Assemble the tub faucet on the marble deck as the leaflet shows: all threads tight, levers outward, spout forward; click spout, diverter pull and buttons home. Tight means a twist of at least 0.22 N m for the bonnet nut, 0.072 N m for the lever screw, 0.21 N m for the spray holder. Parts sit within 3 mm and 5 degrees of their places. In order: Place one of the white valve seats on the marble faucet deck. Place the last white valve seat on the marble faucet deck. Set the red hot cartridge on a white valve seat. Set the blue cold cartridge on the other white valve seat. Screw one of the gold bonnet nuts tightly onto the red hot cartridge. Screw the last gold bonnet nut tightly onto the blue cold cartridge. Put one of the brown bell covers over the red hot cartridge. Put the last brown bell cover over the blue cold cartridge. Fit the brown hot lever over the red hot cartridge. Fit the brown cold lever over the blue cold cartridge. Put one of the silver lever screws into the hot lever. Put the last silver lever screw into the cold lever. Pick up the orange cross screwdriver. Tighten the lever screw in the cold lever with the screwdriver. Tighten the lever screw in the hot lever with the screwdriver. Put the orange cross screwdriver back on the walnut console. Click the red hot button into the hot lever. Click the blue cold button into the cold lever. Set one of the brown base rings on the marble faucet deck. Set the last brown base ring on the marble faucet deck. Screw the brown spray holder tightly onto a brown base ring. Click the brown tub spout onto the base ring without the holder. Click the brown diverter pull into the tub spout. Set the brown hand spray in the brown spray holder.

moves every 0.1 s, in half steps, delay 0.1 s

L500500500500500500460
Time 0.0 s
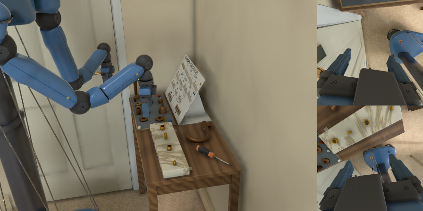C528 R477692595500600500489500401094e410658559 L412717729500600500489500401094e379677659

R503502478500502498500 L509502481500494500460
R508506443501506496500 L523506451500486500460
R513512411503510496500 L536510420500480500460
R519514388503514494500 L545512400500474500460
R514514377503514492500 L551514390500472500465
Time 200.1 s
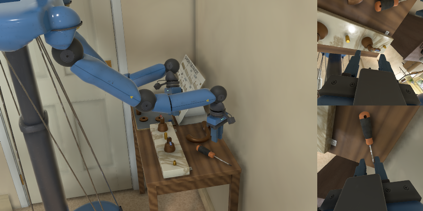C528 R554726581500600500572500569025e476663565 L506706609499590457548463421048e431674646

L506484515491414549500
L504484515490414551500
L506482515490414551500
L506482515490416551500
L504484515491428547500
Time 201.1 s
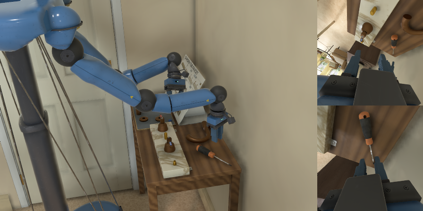C528 R554726581500600500573500569025e476663565 L509699616498582442591525532048e433673653

hold
hold
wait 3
R498498500
hold
hold
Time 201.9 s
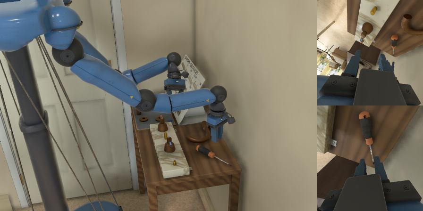C528 R554726581500600500573500569025e475663565 L509699615498582442591525532048e433673653

hold
R500502500 L500502500
R500514500e500510500 L500512500e500510500
R500530500e500528500 L500528500e500528500
R498544500e500540500 L500544500e500540500
R500550500e500540500 L500552500e498542500
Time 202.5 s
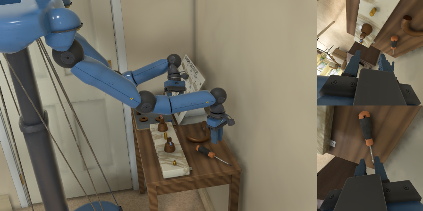C528 R554730581500600500573500569025e476665565 L509702615498582442591525532048e433676653

R500546500e500538500 L500548500e498540500
R500538500e500538500 L498538500e500538500
R500536500e500538500 L498534500e500538500
R500532500e500540500 L498532500e502538500
R500520500e498538500 L500522500e504534501
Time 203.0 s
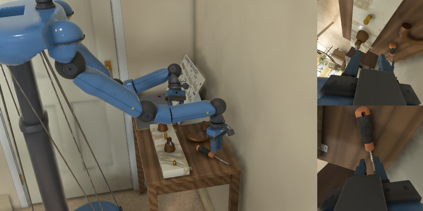C528 R554742581500600500573500569025e476676565 L509715615498582442591525532048e433687653

hold
hold
hold
hold
hold
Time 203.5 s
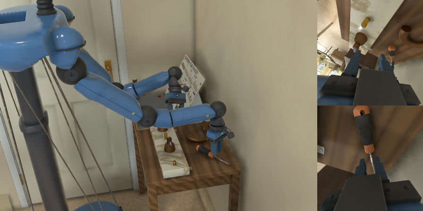C528 R554745581500600500573500569025e475681565 L509717615498582442591525532048e433691653

R502522500500498500500
R504542501
R504544501
R502534500
R500520500
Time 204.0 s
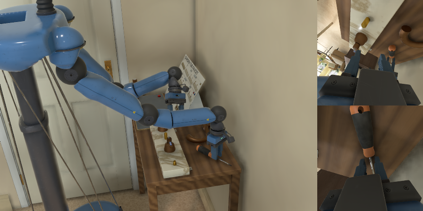C528 R554752581500600500572500570025e477679565 L509718615498582442591525532048e433691653

hold
hold
R500498500500500500476
hold
hold
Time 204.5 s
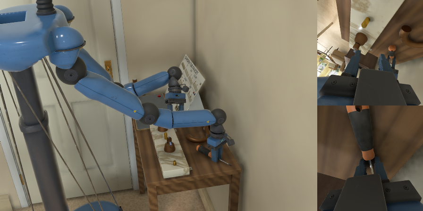C528 R554754581500600500572500569025e478678565 L509718615498582442591525532048e433691653

R498500500
hold
hold
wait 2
R500496500 L500496500
R500486500e500486500 L500486500e500486500
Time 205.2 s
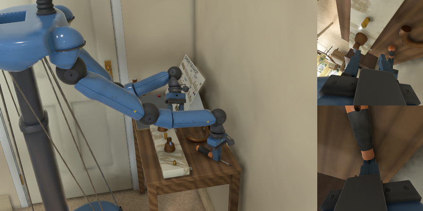C528 R554754581500600500572500569005e478678565 L509718615498582442591525532048e433691653

R500472500e500470500 L498470500e500470500
R500458500e500460500 L498458500e500460500
R498448500e498462500 L498450500e502458500
R498448500e496464499 L498450500e502458500
R498456500e498462500 L498458500e500460500
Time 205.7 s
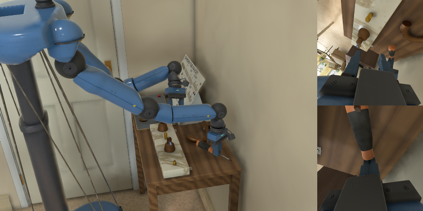C528 R554745581500600500572500569005e478671565 L509709615498582442591525533048e434684652

R500460500e500460500 L500460500e500460500
R500462500e502460500 L500462500e500460500
R500460500e500460500 L500460502e500460500
R498460500e500460500 L498462502e500460500
R498460500e500460500 L498460500e500460500
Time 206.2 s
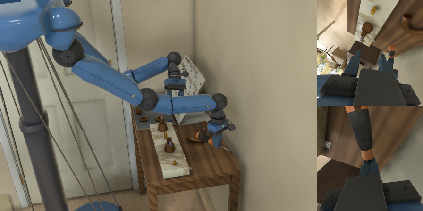C528 R555734581500600500572500569005e477660565 L509697615498582442591525532048e434672653

R498460500e500460500 L498460500e500460500
R500460500e500460500 L500460500e500460500
R500466500e502458500 L500468500e498462500
R500478500e504462501 L500478500e498468500
R500490500
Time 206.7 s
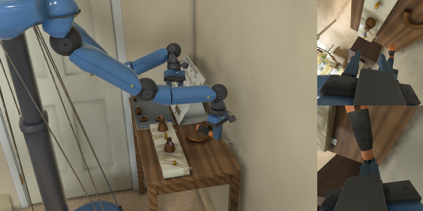C528 R554724581500600500572500569005e478649565 L509687615498582442591525532048e434662653

hold
hold
hold
hold
R477486505514512500500 L503480490500504498500
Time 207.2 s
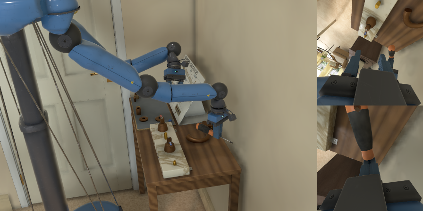C528 R555723581500600500572500569005e478647565 L509686615498582442591525532048e433660653

R454474509528524500500 L509460481501506496500
R436464511538534504500 L510446473499508494500
R423454515547542507500 L511438467499510492500
R413448515555544512500 L513440470499510492500
R407444517558546519500 L511452477501508494500
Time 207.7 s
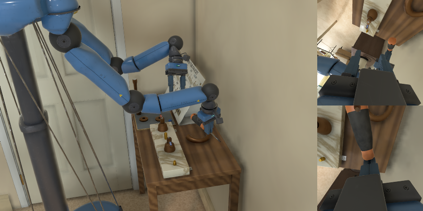C528 R542715584502596527587485547005e461662558 L512675610498582442594521527048e438656650

R406442519559544525500 L508470487501506496500
R408444519559540527500
R421448515553534526500 L500496500
R438458511541524524500
R461474506526512516500
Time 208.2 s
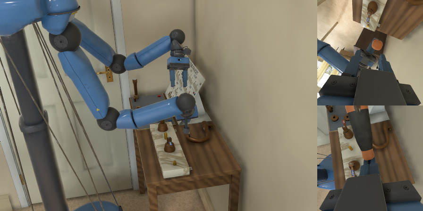C528 R518700588505570571600491502005e437674550 L513668607498582442596518522048e442652648

R485490504511504508500
R498498502
hold
L500500500
L497510492
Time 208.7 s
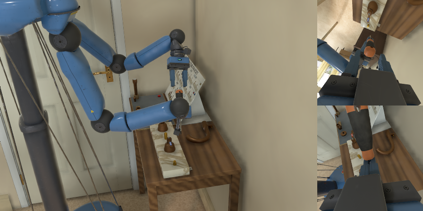C528 R513697589504562578600499496005e432676550 L514668607498582442596518523048e442652648

L497526479
L496540469502500498500
L497548463
L499552464
L501550466
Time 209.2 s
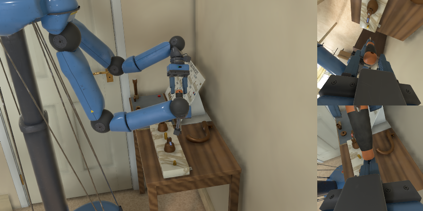C528 R513697589504562578600499496005e432676550 L513676600498582443596517523048e439654645

L499544467
L498536475
L498522486
L499508494
hold
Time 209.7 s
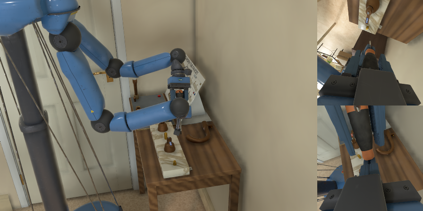C528 R513697589504562578600499496005e432676550 L513687593498582443596517523048e437655642

hold
L500498500500500500460
L500498500500500500460
L500498500500500500460
hold
L498500500500500500460
L498500500500500500467
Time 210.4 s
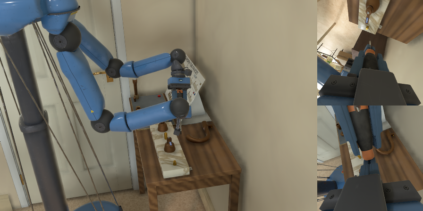C528 R513697589504562578600499496005e432676550 L513687593499582443596517523033e437655642

hold
hold
hold
hold
R500498500500500500521
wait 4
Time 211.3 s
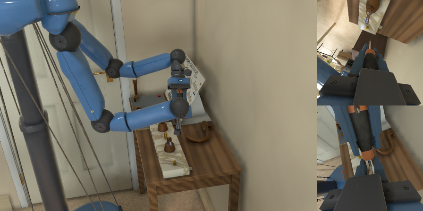C528 R513697589504562578600499496026e433676550 L513688593498582443596517523033e437655642

hold
R498492490
R498478471
R498468461
R498468461 L500498500
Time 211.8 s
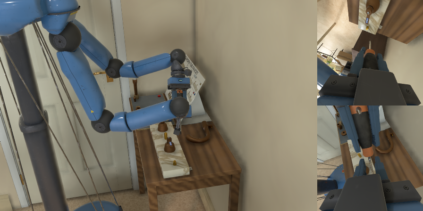C528 R513694585504562578600499496026e433675549 L513688593498582443596517523033e437655642

R498478471
hold
hold
R500498502
hold
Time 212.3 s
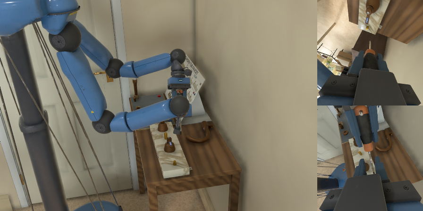C528 R512690580504562578600499496026e434675548 L513687593498582443596517523033e437655642

R501508492 L488504500511490506500
R505524481 L465514501532474515500
R508532473500502498500 L447522500552458518500
R506532471 L437524501562448517500
R503522478500500500500 L439522503559450513500
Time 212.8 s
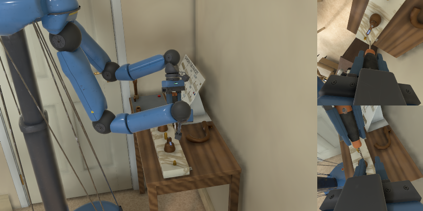C528 R514695576505562578600499495026e435675547 L505691593500595468585516549033e433658638

L449518505549456507500
L467510503534470503500
L488504502514488502500
L498500502
L500498502500500500500
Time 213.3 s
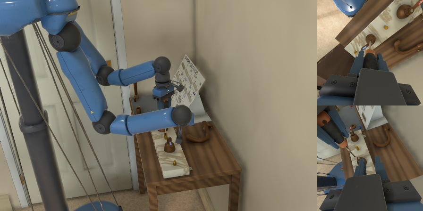C528 R514697574504562578600499496026e435675546 L496695594500600500567500574033e428659629

R500500500
hold
hold
L511500492
L522502487500500502500
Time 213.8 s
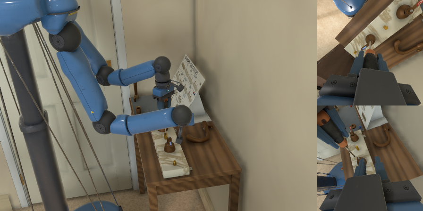C528 R514697574504562578600499495026e435675546 L496694594500600500567500574033e428659629

L520504491
L509504495
L502504498
L500506500
L498506500
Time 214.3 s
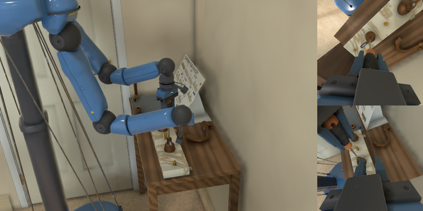C528 R514698574504562578600499495026e435675546 L499696592499600500567500574033e431656628

L498508500500508500500
L498510500500550500500
L498510500500594502500
L500510500500614502500
L500510502500618502500
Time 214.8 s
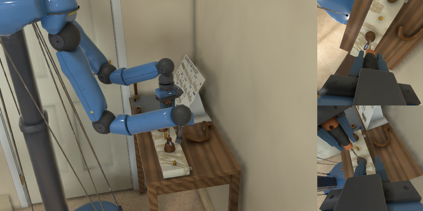C528 R514697574504562578600499495026e435675546 L499696592500600501594500535033e431656627

L500510502500618500500
L500510500500618500500
L500510500500618500500
L500510500500618500500
L500510500500618500500
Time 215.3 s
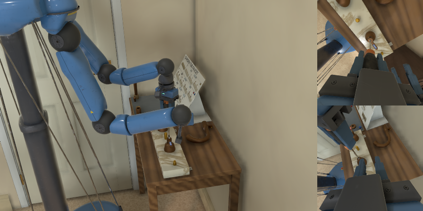C528 R514697574504562578600499495026e435675546 L499696592500600501572501431033e431656627

L500510502500618500500
L500510502498618500500
L500510502498618500500
L500510502500618500500
L500512500500618500500
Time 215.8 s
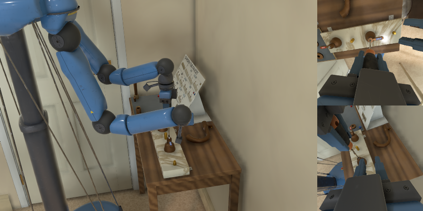C528 R514697574504562578600499496026e435675546 L499696592500600500470500405033e430657628

L502512500498618500500
L502512500498618500500
L502512500498618498500
L500512498498618498500
L500512498498618500500
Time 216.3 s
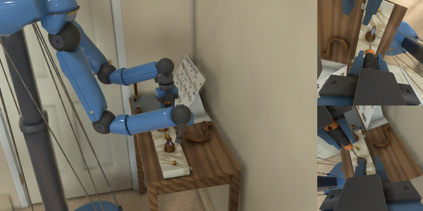C528 R514697574504562578600499495026e435675546 L499696592500600500401500485033e430657628

L500512498498618500500
L500512498498618500500
L498512498498618500500
L498512498498618500500
L498512498498618502500
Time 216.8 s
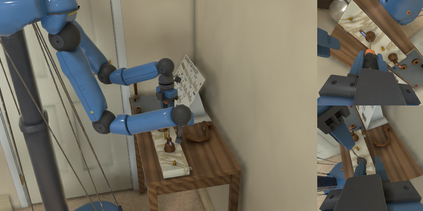C528 R514697574504562578600499495026e435675546 L499696592500600500443500582033e431657628

L500512500498618502500
L500512500498610502500
L498512500498570502500
hold
hold
